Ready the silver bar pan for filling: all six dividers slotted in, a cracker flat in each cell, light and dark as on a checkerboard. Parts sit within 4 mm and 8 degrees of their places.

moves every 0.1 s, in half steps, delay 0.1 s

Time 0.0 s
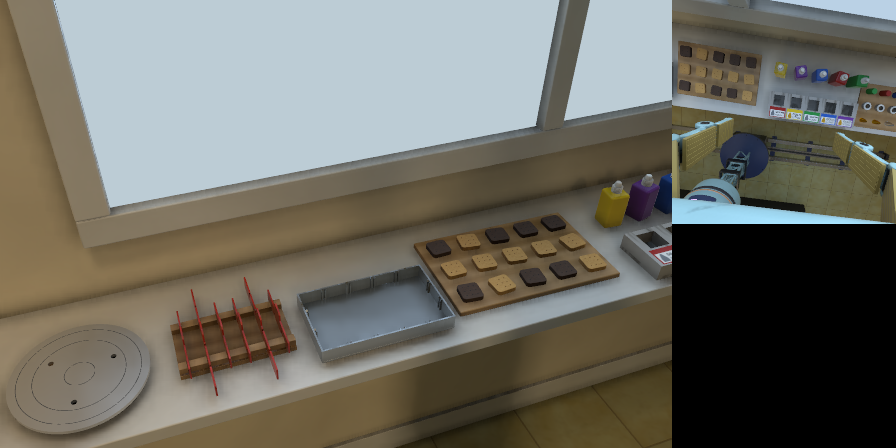C537 R674634503500600500594500533176e660464424

hold
R492502498
R478504495500498500500
R456510489500492500500
R433516486500482500500
R421520481500474500500
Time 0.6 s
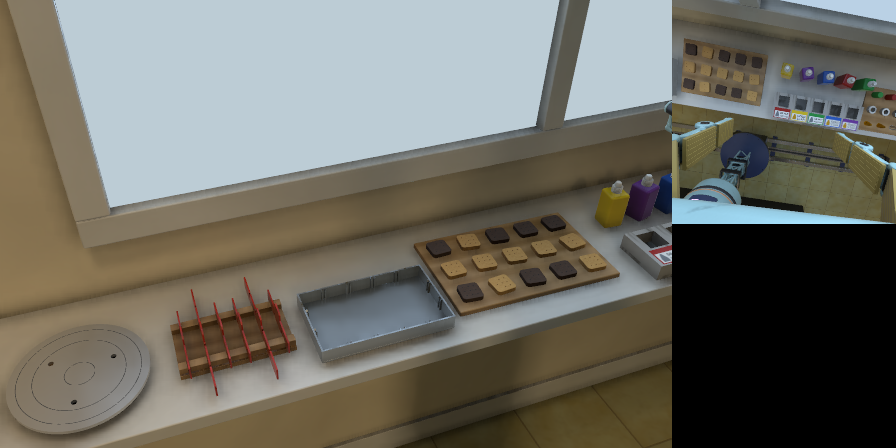C537 R667636502500600500593500537176e657463424

R418520480500468500500
R419518481499464502500
R419520481499462502460
R419520481500464504460
R419520481500464504460
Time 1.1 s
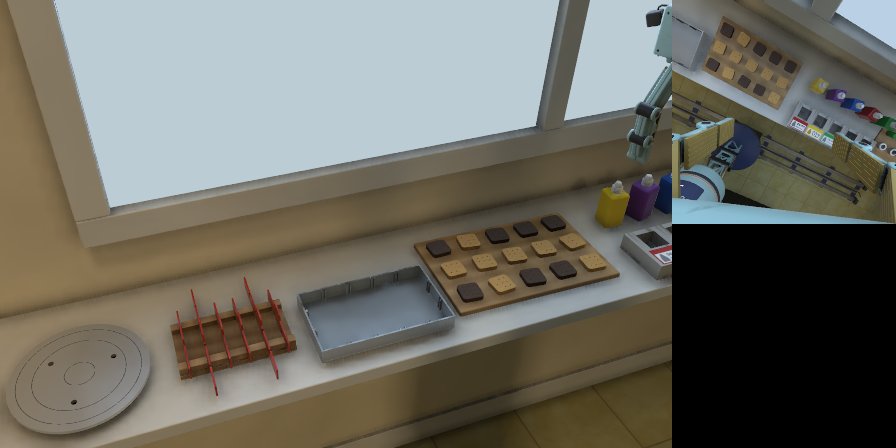C537 R645642496502600500576499565169e645463424

R421518481498464504460
R419520481498464504460
R419520481501464503460
R421518481501464503460
R419518481498464504460
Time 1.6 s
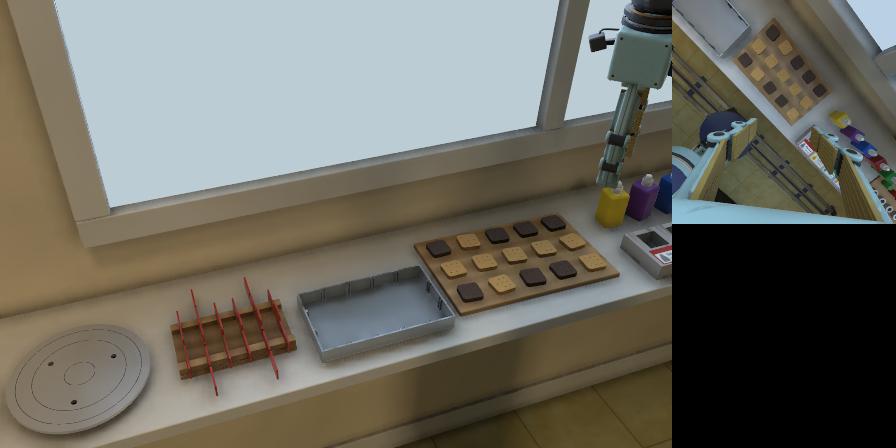C537 R623647491502600501549499587097e633464426

R419520481498464504462
R421520481500464504500
R421520481500462504500
R421520481498462504500
R418520482498464504500
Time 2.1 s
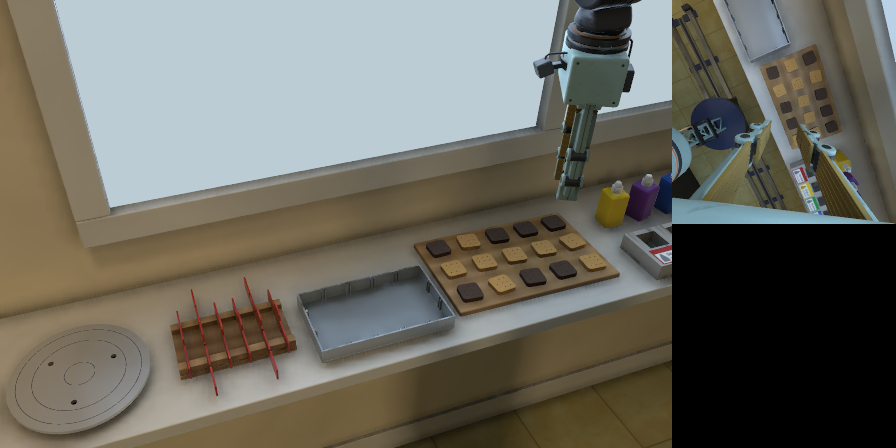C537 R601652486502600500516499599052e619467427

R419518481500464504500
R419520481500464504500
R419520481498468504500
R417520481498472504500
R429516484500482504500
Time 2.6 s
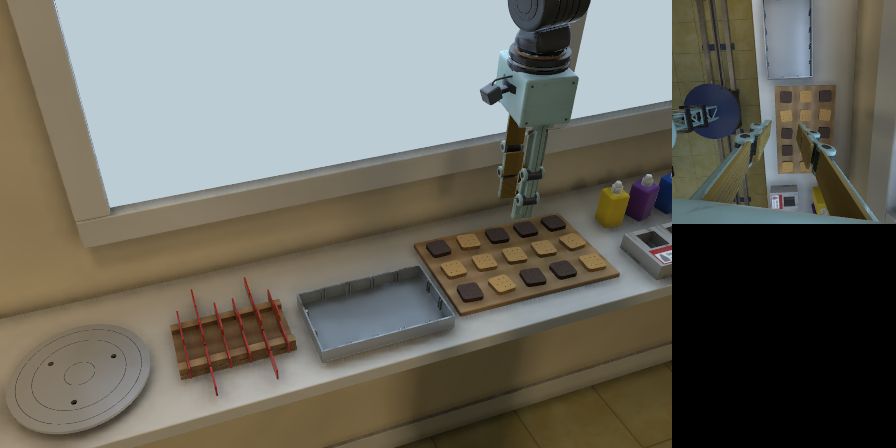C537 R578658480501600500483500598052e605471427

R451512489501492503500
R475506495
hold
hold
hold
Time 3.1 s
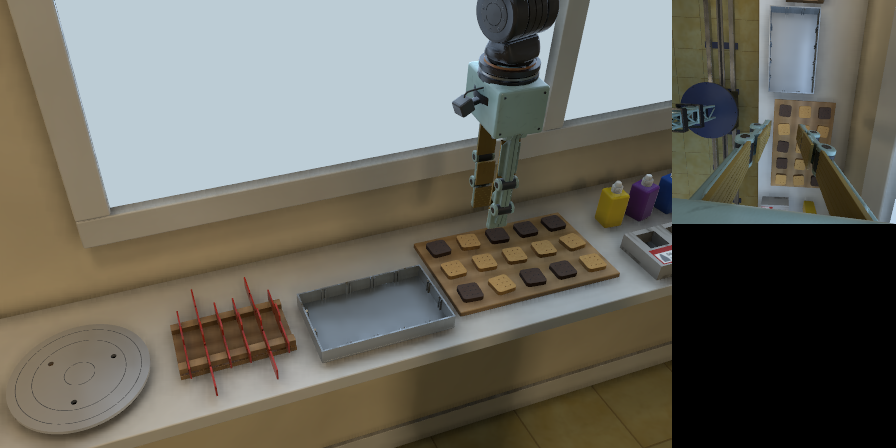C537 R569660478501600500477500597052e597473427

R500500500499500502500
R500504500
R500516500e502516501
R500532500e503532499
R500544500e500544500
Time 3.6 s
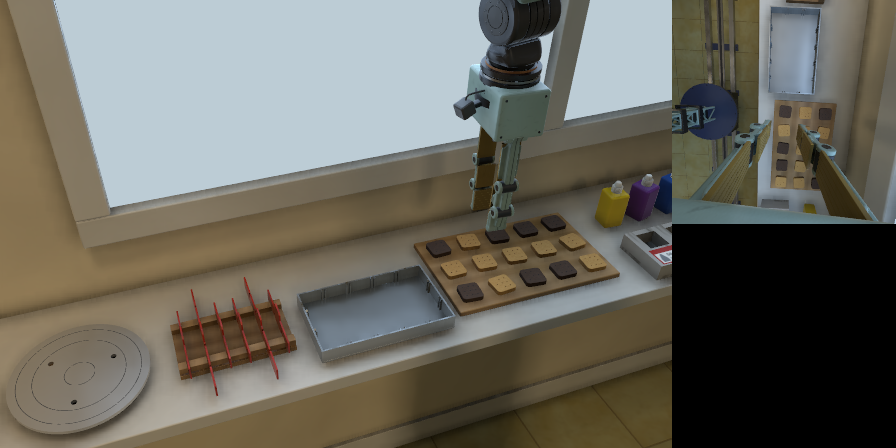C537 R569663478500600500476500597052e597474427

R500550500e497546505
R500550500e497546505
R500546500e499544502
R500540500e501540498
R500540500e501540498
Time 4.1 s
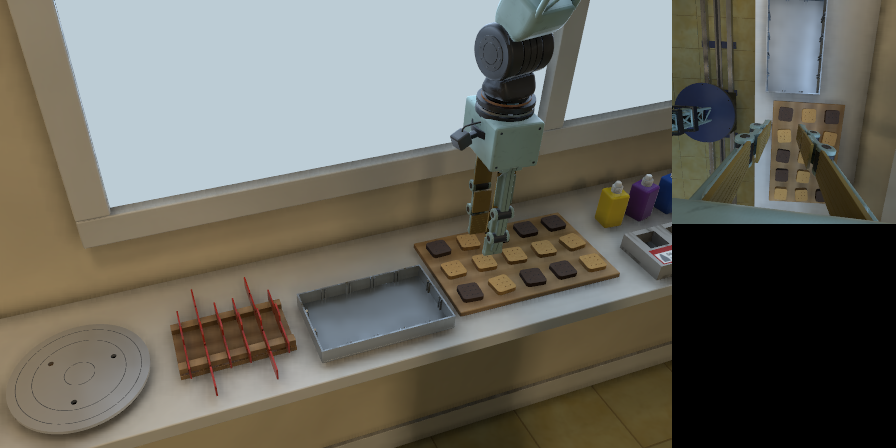C537 R569676478500600500477500597052e597487428

R500540500e501540498
R500540500e501540498
R500540500e501540498
R500534500e503536495
R500522500e505526491
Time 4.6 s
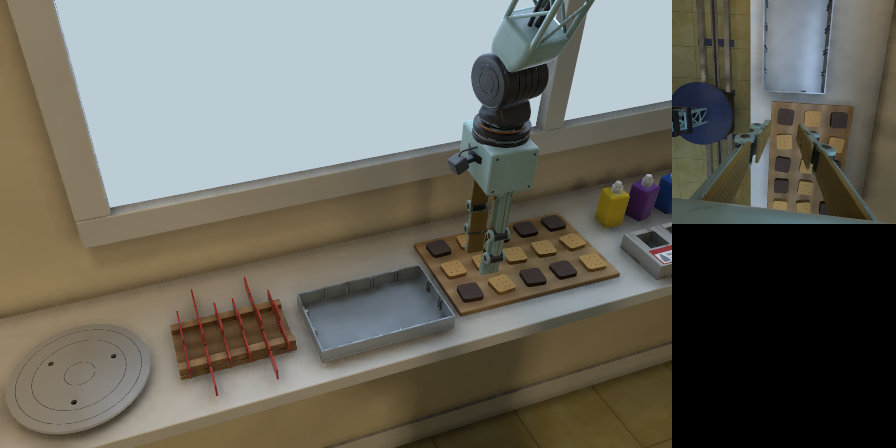C537 R569687478500600500477500597052e597498428

hold
hold
hold
hold
hold
